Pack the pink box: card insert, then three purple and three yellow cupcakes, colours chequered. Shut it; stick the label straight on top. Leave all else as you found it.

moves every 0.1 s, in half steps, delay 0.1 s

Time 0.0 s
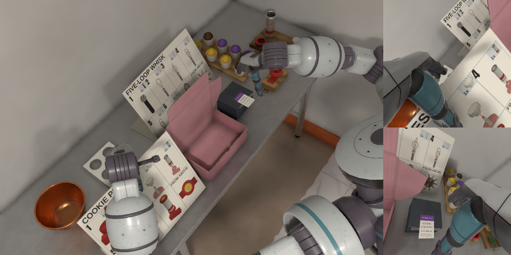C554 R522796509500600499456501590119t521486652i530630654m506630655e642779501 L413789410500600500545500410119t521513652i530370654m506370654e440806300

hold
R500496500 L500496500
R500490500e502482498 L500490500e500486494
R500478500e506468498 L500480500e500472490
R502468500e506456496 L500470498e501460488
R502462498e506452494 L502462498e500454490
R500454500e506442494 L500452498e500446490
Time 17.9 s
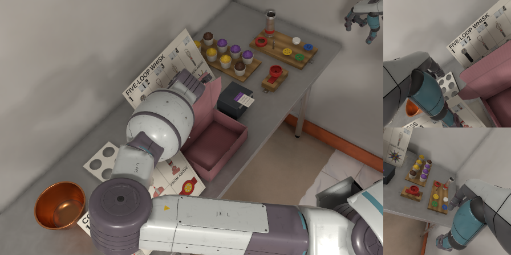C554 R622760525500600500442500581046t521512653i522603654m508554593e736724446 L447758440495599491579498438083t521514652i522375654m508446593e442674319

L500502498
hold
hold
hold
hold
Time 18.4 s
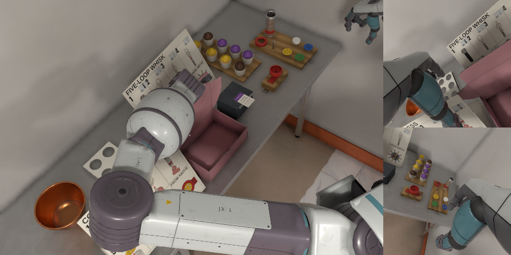C554 R622760525500600500442500581046t521512653i522603654m508554593e736724446 L447758439495599490579498439083t521514652i522375654m508446593e443669320

hold
B500502500
B501505500
B502508500
B503512500
B503516500
B504519500
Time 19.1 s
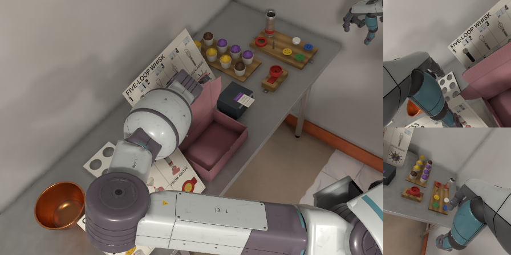C554 R621760525500600500442500581046t521512653i522603654m508554593e733724446 L445758439495599490579498439083t521514652i522375654m508446593e440669320

B505522500
B506525500
B506527499
B506530499
B507532500
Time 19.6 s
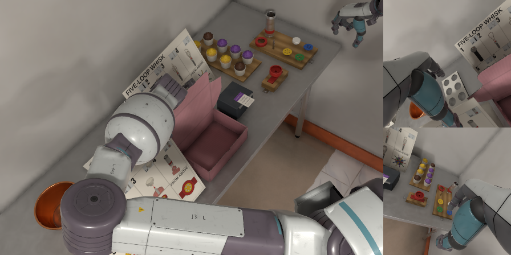C554 R609760522500600500442500581046t521512653i522603654m508554593e722724443 L433758436495599490579498438083t521514652i522375654m508446593e429669317

B507535500
B508537500
B508539500
B509540500
B509541500
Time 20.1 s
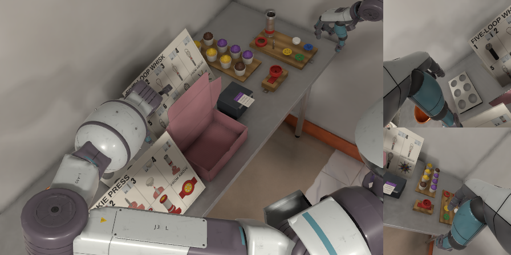C554 R593760518500600500442500581046t521512653i522603654m508554593e705724438 L418758432495599490579498438083t521514652i522375654m508446593e411669312

B509542499
B509542499
B509542499
B509542500
B509543500
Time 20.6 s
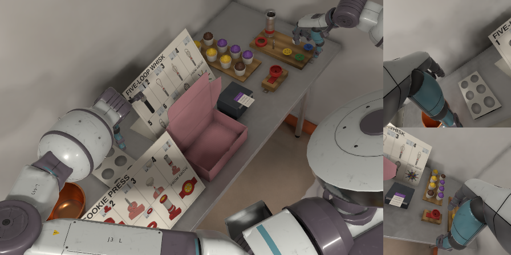C554 R571760512500600500442500581046t521512653i522603654m508554593e684724433 L395758427495599490579498438083t521514652i522375654m508446593e391669308

B509542500
B509541500
B509540500
B509539500
B508537500
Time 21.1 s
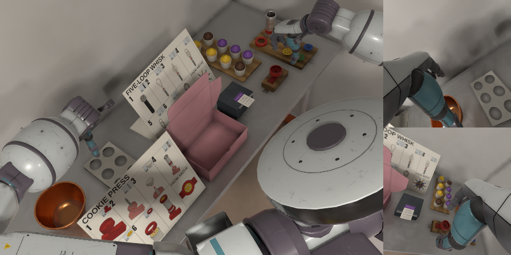C554 R550760507500600500442500581046t521512653i522603654m508554593e663724428 L374758421495599490579498438083t521514652i522375654m508446593e370669302

B507534500
B507532499
B507530499
B506528500
B505525500
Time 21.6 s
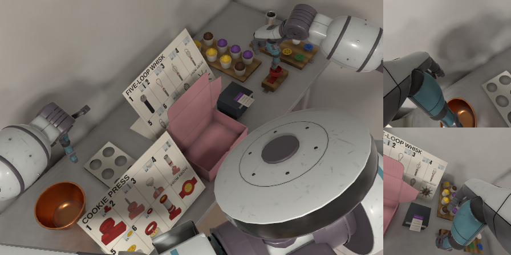C554 R533760502500600500442500582046t521512653i522603654m508554593e647724423 L357758418495599491579498438083t521514652i522375654m508446593e353669299

B504522500
B504518500
B503515500
B503512500
B502509500
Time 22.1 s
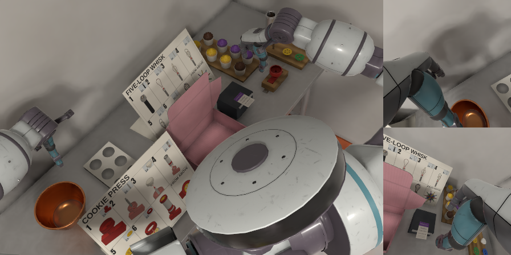C554 R523760500500600500442500582046t521512653i522603654m508554593e636724421 L347758415495599490579498438083t521514652i522375654m508446593e342669296

hold
hold
hold
hold
hold
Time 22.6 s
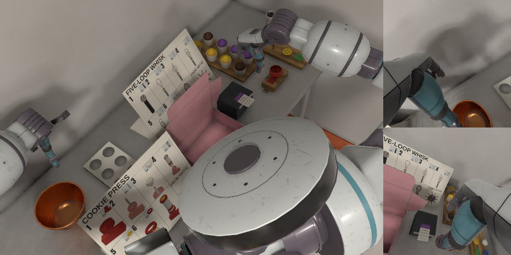C554 R521760499500600500442500582046t521512653i522603654m508554593e634724420 L345758414495599490579498438083t521514652i522375654m508446593e340669295

hold
hold
hold
hold
hold
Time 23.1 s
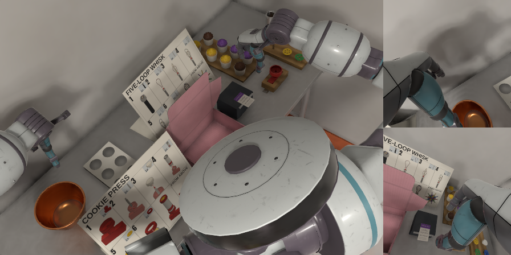C554 R520760499500600500442500582046t521512653i522603654m508554593e634724420 L344758414495599490579498438083t521514652i522375654m508446593e340669295

L512518509500496500500e497514518
L521538517498492502500e496524540
L533566530496488502500
L540576540498484502500e504530588
L548588542496482502500e505542598
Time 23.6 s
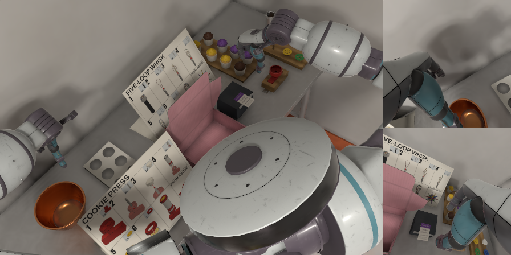C554 R521760499500600500442500582046t521512653i522603654m508554593e634724420 L348765417495599489582498442083t521514652i522375654m508446593e340673303

L552592542496482504500e511544605
L550590542498482504500e521536609
L552592542498482504500e525548607
L552594542498482504500e525572599
L552598544496482504500e531576600
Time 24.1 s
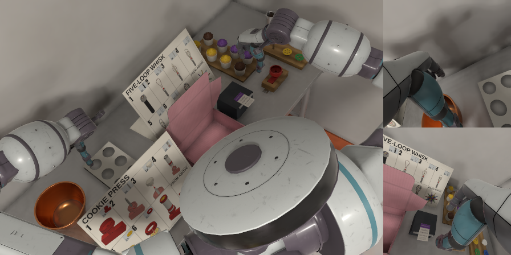C554 R521760499500600500442500582046t521512653i522603654m508554593e634724420 L360787428495599485590498456083t521514652i522375654m508446593e344683329

L552596544498480504500e539566600
L552594544498480504500e547558600
L550590542498482504500e550558590
L544578538498484504500e548556578
L535560530498488502500e539544558
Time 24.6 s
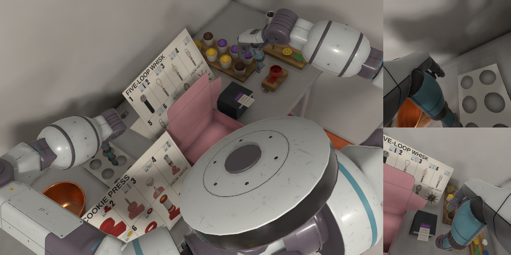C554 R521760499500600500442500582046t521512653i522603654m508554593e634725420 L373811439495598481596499472083t521514652i522375654m508446593e354700354

L525546519498492502500
L512522511
hold
hold
hold
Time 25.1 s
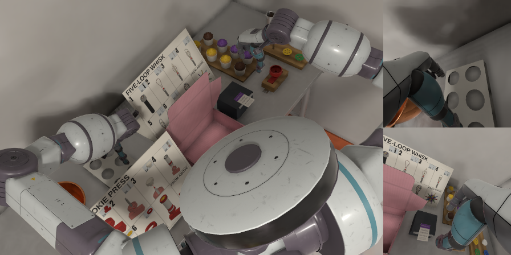C554 R521760499500600500442500582046t521512653i522603654m508554593e634725420 L379821443495598479598500478083t521514652i522375654m508446593e360707363

L502522502
L504544504
L506562504500502500500e515536515
L504560506e515532513
L504552504e514528511
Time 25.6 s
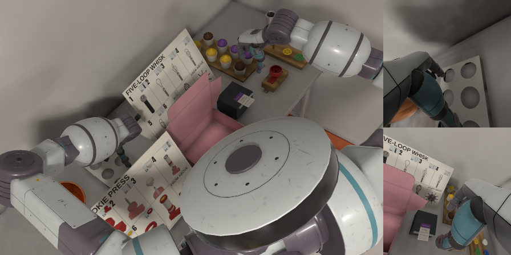C554 R521760499500600500442500582046t521512653i522603654m508554593e634725420 L380828444495598479598500478083t521514652i522375654m508446593e362712365

L502542498e510526506
L500522498
L498506502
hold
hold
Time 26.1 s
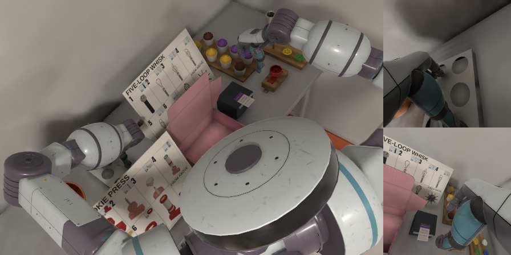C554 R521760499500600500442500582046t521512653i522603654m508554593e634724420 L380836444495598480597500478083t521514652i522375654m508446593e364717366

hold
Lt500497501i499504501
Lt500495501i499505500
Lt500496501i500505500
Lt500498501i500499500
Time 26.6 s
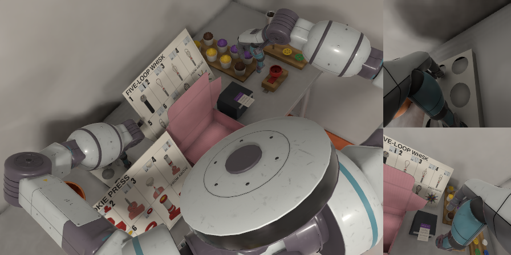C554 R521760499500600500442500582046t521512653i522603654m508554593e634724420 L380837444495598480597500477080t521512652i521378655m508446593e364717366

Lt500495501i501500500m500500497
Lt500494502m501501496
L500488500t500493502i500502500
L500470500m500500496
L502444500500502500500m500500496
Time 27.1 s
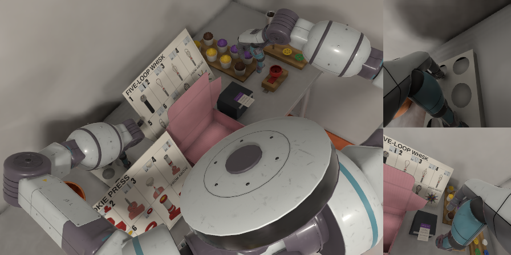C554 R521760499500600500442500582046t521512653i522603654m508554593e634725420 L380835444495598480597500477077t521511653i522382656m509447589e364716366

L504422498500508500500m500500496e481446483
L508404494500514500500e477432477
L514394491500522500500m500499498e473424471
L519388489498526498500e472424463
L521386487498530498500e474424461
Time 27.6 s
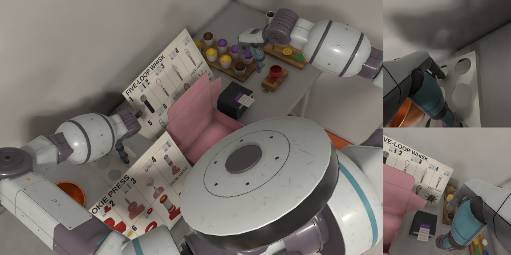C554 R521760499500600500442500582046t521512653i522603654m508554593e634724420 L382813443492598481594501466076t521511653i522383656m509446584e359703361

L519382489498530500500e478424457
L519384489498530500500e480428455
L521384489498528498500e482430453
L519386489498528498500e482434451
L523386489500530500500e486436453
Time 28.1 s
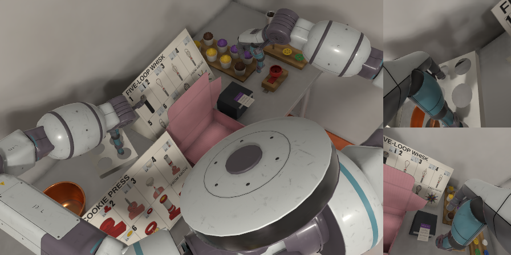C554 R521760499500600500442500582046t521512653i522603654m508554593e634724420 L387784440488598483582500443077t521511653i522383656m509446584e353685350

L525386489500530500500e488436451
L535388490498530498500e494442458
L542390492498530498500e498446464
L556398493498530498500e503450474
L566406495498530500500e509452484
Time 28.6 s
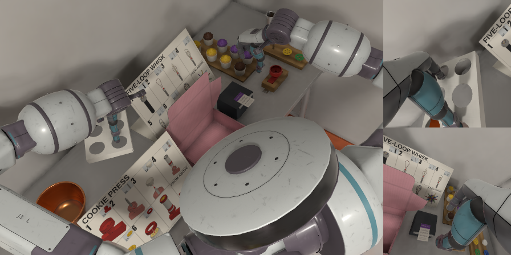C554 R521760499500600500442500582046t521512653i522603654m508554593e634724420 L395756437484598487564501423077t521511653i522383656m509446584e351669339

L580414500500530500500e516454499
L592428502500530500500e521458513
L600446503498528498500e527464527
L608454507498526498500e534466538
L612468509500522498500e542470550
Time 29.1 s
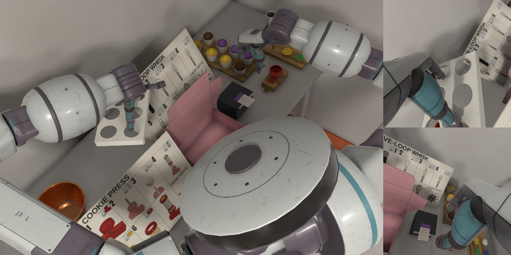C554 R521760499500600500442500582046t521512653i522603654m508554593e634725420 L417738437481598491543500410077t521511653i522383656m509446584e355659340

L616482509500520500500e547474560
L618496509500520500500e551484568
L618500511500518500500e555486571
L616512513500518498500e559492573
L613522515500518498500e561502575
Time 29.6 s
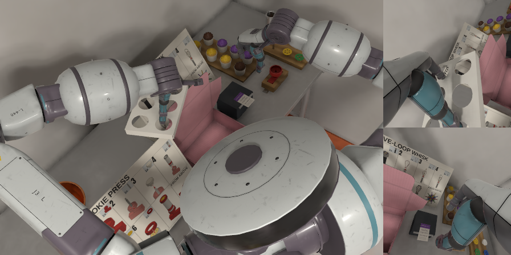C554 R521760499500600500442500582046t521512653i522603654m508554593e634724420 L446735440479598495527500404077t521511653i522383656m509446584e367652355

L609534517500518498500e563510575
L605544519500520498500e563518573
L595564520500520498500e557534571
L583576522500520498500e551546566
L569588523500520498500e543554560
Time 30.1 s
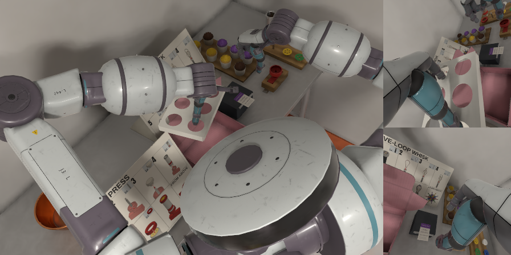C554 R521760499500600500442500582046t521512653i522603654m508554593e634725420 L472746445479598497510500401077t521511653i522383656m509446584e383655374

L553600524502520498500e534564554
L537610524502518498500e524572545
L523612523502516498500e516574537
L511614523502516500500e509576528
L503618522502516500500e503580524
